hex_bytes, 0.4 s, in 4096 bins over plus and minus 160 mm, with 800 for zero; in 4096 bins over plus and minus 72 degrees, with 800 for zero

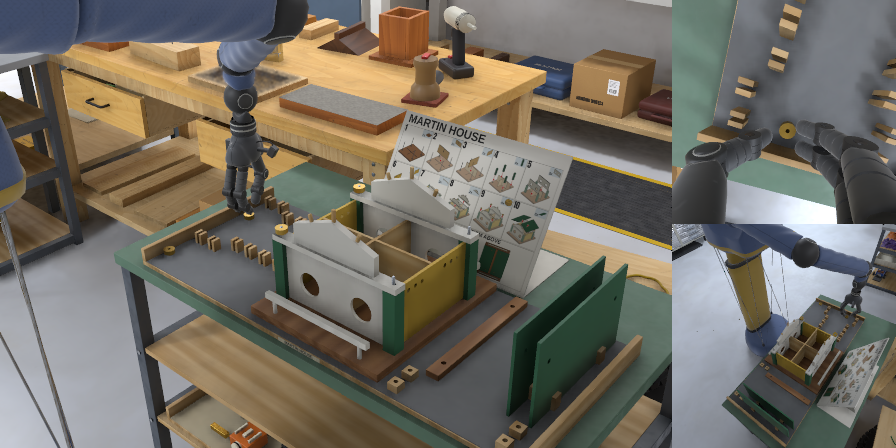R -235 909 1761, -1 100 -1, -46 -1 -89, 30, tips 0 -27 177, 15 25 178, -15 26 178. Base. Camera 968, -1 49 87, 100 3 0

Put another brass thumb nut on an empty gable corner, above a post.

802802818800800800CE9800800800800800800800800800800800800
